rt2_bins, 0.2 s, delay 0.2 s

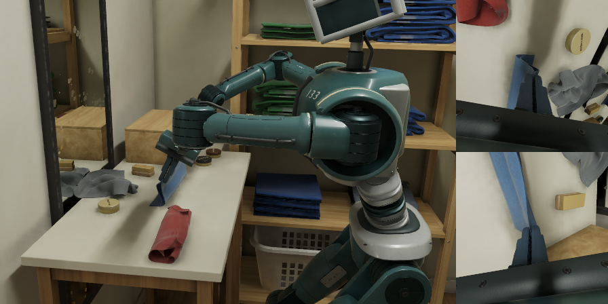R 492 -297 83, 44 -2 -90, 90 -3 44, 2. L 500 -76 82, 43 -1 -90, 90 -4 43, 2. Base. Camera 191 1116 542, 11 -95 -30, -99 -12 2

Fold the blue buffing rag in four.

0 116 129 119 127 113 128 255 116 129 118 128 113 128 255 128 128 128
